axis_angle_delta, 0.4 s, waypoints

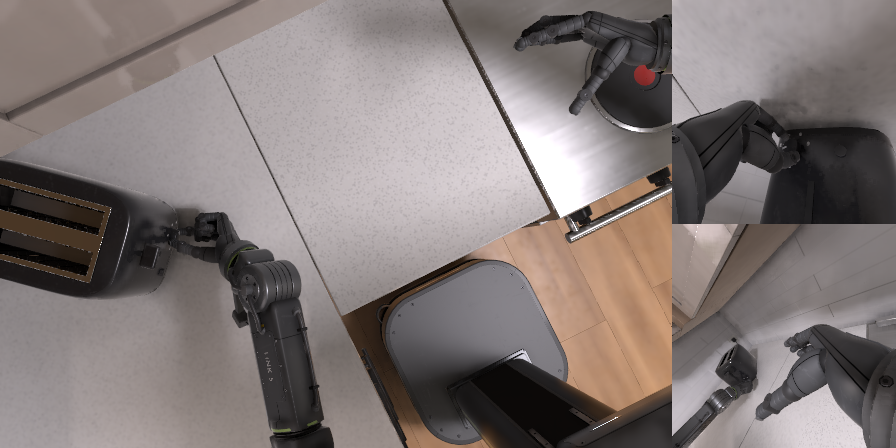R 498 -86 285, -19 95 -25, 98 18 -4, 81, tips 13 -10 103, 18 89 104, 3 90 105, -11 90 102, -24 88 86. L 552 445 39, 57 81 -12, -42 42 81, 9, tips 14 -24 104, 13 -54 106, 5 -37 53, -8 -35 48, -18 -34 43. Camera 419 235 948, 5 -2 -100, -44 -90 0

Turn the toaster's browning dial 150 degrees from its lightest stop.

right position: 0.0 0.0 0.0; rotation: 0.30 -0.95 0.09 0.1
left position: -0.2 0.1 0.0; rotation: 0.67 0.59 -0.46 36.3; gripper: 0.0; thumb: 0.0 -1.2 -0.3; index: 0.2 1.7 -0.6; middle: 0.0 -0.1 -0.1; ring: 0.0 0.0 0.0; little: 0.0 -0.1 -0.1
